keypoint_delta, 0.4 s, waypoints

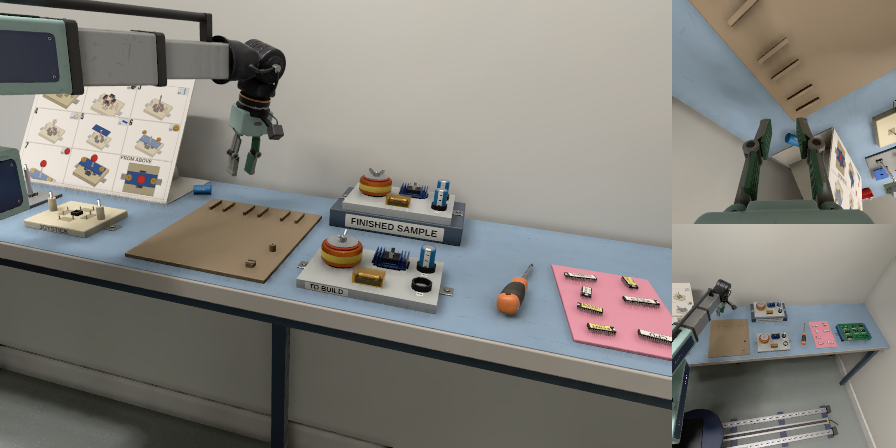R -188 293 1015, -21 97 10, -73 -9 -68, 32. Base. Camera 388, 2 38 93, 100 -6 0

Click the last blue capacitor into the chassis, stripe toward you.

R440514548460488517518505495 B500500500
